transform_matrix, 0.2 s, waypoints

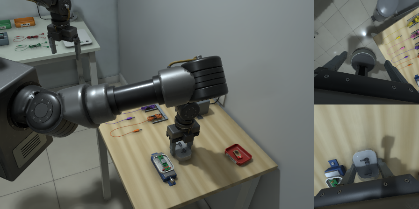R 401 -514 17, 0 0 -100, 73 -68 0, 58. L 525 51 224, 0 0 -100, 0 -100 0, 110. Camera -370 -696 836, 74 28 -61, 38 -93 4
right matrix: 0.685 0.729 0.000 0.401 0.729 -0.685 0.000 -0.514 -0.001 0.000 -1.000 0.017; gripper: 0.058
left matrix: 1.000 0.000 0.000 0.525 0.000 -1.000 0.000 0.051 0.000 0.000 -1.000 0.224; gripper: 0.110

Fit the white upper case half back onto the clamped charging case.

right matrix: 0.686 0.728 0.004 0.396 0.728 -0.686 -0.002 -0.513 0.001 0.004 -1.000 0.044; gripper: 0.046
